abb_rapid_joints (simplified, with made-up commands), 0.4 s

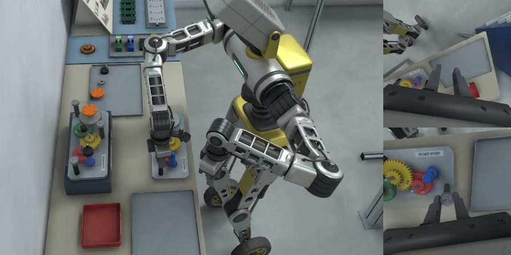R joints 88 -3 -100 76 -90 80 -94, 418 88 944, 0 0 -100, 11 99 0, 26. L joints 135 77 -117 122 -73 100 -9, 333 325 1122, 0 0 -100, 80 59 1, 26. Torso joints 467. Base. Camera 726 1016 2261, -27 -60 -76, -93 36 5
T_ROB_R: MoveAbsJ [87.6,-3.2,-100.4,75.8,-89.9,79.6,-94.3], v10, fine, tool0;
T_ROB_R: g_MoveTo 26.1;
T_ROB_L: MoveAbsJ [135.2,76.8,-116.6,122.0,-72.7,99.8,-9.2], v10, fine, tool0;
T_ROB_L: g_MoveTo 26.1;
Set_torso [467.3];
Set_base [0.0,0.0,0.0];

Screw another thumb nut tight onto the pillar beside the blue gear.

T_ROB_R: MoveAbsJ [87.5,-3.2,-100.3,75.7,-89.9,79.7,-59.6], v10, fine, tool0;
T_ROB_R: g_MoveTo 0.1;
Set_base [-0.1,0.0,0.0];
